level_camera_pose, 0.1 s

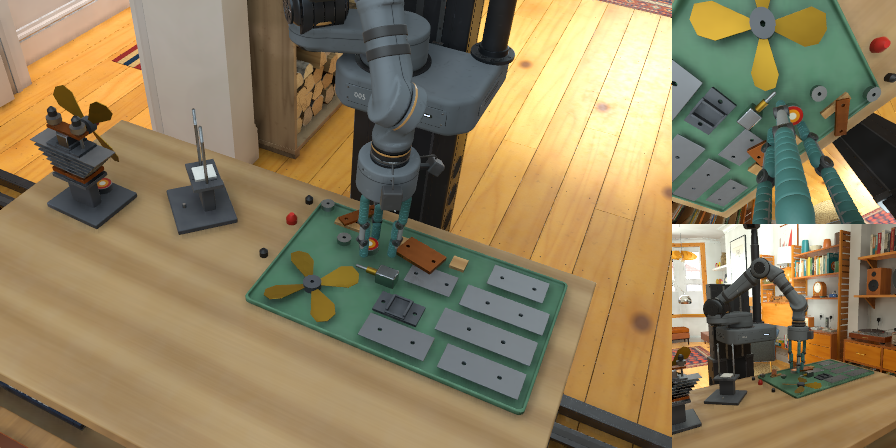R 99 854 894, -3 100 2, -89 -4 46, 42. Base. Camera 899, 2 67 74, 100 -3 0
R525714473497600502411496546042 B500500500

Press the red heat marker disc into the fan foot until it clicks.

R525713473497600502411496545034
